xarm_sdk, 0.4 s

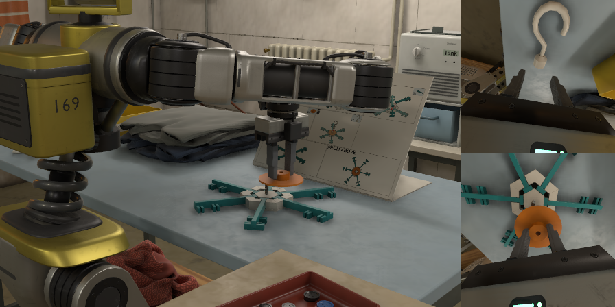R 404 -134 886, 0 0 -100, 99 -17 0, 35. L 245 630 868, 6 -48 -87, 99 11 0, 52. Base. Camera -566 -936 1269, 69 68 -26, 70 -71 0
right.set_servo_cartesian([403.9, -133.8, 885.6, -179.8, 0.0, 80.4])
right.set_gripper_position(268)
left.set_servo_cartesian([244.8, 629.6, 867.7, 179.9, 29.1, 96.5])
left.set_gripper_position(399)
base.move(0.0, 0.0, 0.0)

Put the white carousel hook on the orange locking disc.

right.set_servo_cartesian([410.5, -100.9, 884.0, -180.1, -0.5, 80.5])
right.set_gripper_position(191)
left.set_servo_cartesian([244.7, 629.6, 833.0, 179.9, 29.1, 96.5])
